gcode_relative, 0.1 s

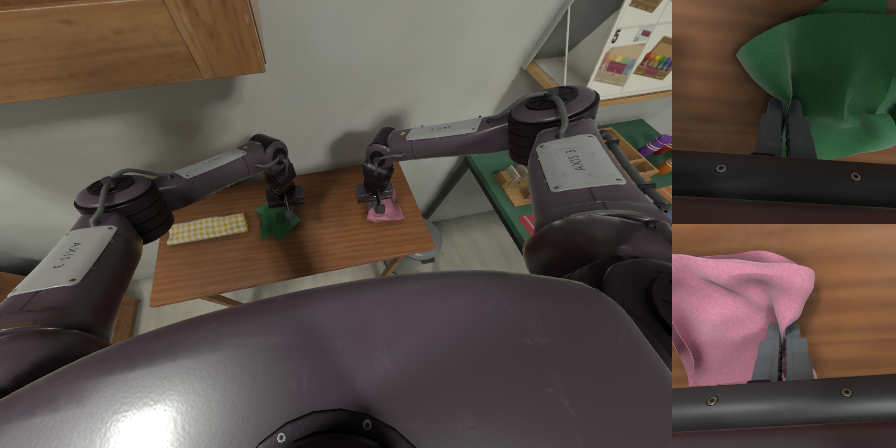R 501 -217 777, 6 -6 -100, 4 100 -5, 3. L 538 68 777, 7 6 -100, -1 100 6, 4. Base. Head -12 63. Camera 118 -14 1456, 44 -9 -89, -20 -98 0

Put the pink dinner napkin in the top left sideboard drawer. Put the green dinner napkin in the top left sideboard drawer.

T1 G91 G1 X-0.3 Y-1.6 Z6.2 A0.0 B0.0 C0.0 S4.2
T2 G91 G1 X0.1 Y1.8 Z5.6 A0.0 B0.0 C0.0 S4.5
